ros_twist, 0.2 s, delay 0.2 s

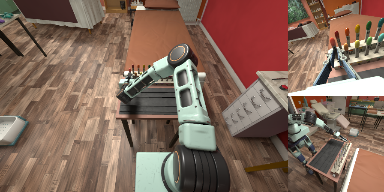R 652 242 97, 94 -1 -34, -1 -100 0, 13. Base. Camera -5 135 712, 61 0 -80, 0 -100 0

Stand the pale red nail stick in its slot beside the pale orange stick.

twist: {linear: {x: 0.000, y: 0.003, z: -0.012}, angular: {x: 0.02, y: 0.01, z: 0.00}}
gripper: {position: 0.008}
cmd_vel: {linear: {x: 0.000, y: 0.000}, angular: {z: 0.00}}
